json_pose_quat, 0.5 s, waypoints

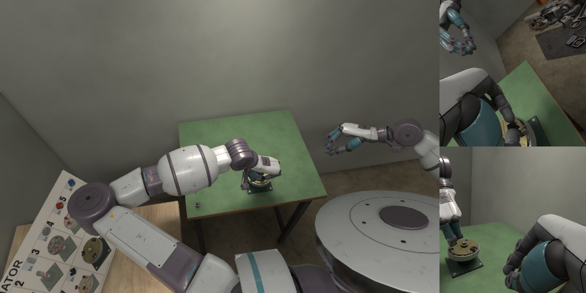R 564 -222 185, -8 50 -86, 75 60 28, 0, tips 20 51 152, 31 65 154, 5 64 154. L 524 47 106, 16 1 -99, -6 100 0, 4, tips 25 -39 134, 27 -72 136, 8 -55 83. Base. Camera 45 285 1029, 58 -8 -81, -13 -99 0
{"right": {"position": [0.564, -0.222, 0.185], "rotation": [0.142, -0.387, -0.884, -0.221], "gripper": 0.000, "thumb": [0.020, 0.051, 0.152], "index": [0.031, 0.065, 0.154], "middle": [0.005, 0.064, 0.154]}, "left": {"position": [0.524, 0.047, 0.106], "rotation": [0.080, -0.032, 0.996, 0.000], "gripper": 0.004, "thumb": [0.025, -0.039, 0.134], "index": [0.027, -0.072, 0.136], "middle": [0.008, -0.055, 0.083]}, "base": [0.000, 0.000, 0.000]}

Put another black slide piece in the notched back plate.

{"right": {"position": [0.565, -0.222, 0.185], "thumb": [0.021, 0.054, 0.152], "index": [0.030, 0.063, 0.155], "middle": [0.006, 0.063, 0.154]}, "left": {"position": [0.525, 0.047, 0.099], "rotation": [0.051, -0.025, 0.998, 0.010], "gripper": 0.000, "thumb": [0.026, -0.043, 0.132], "index": [0.028, -0.068, 0.134]}}
